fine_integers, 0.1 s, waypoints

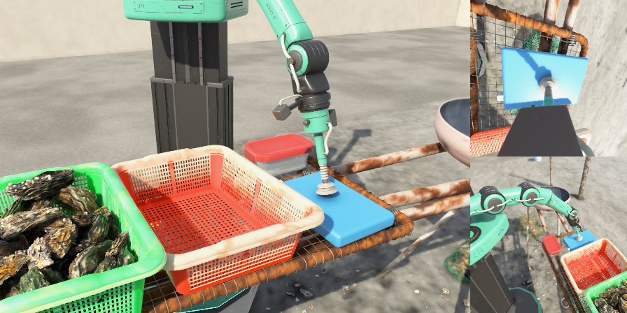R 416 538 43, 16 25 -95, 48 83 30, 0. Camera 1137 578 449, -86 -29 -42, -32 95 0
41589,53770,4323,7809,29129,4378,0

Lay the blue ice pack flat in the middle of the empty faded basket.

41471,53766,2460,7782,29085,4306,0
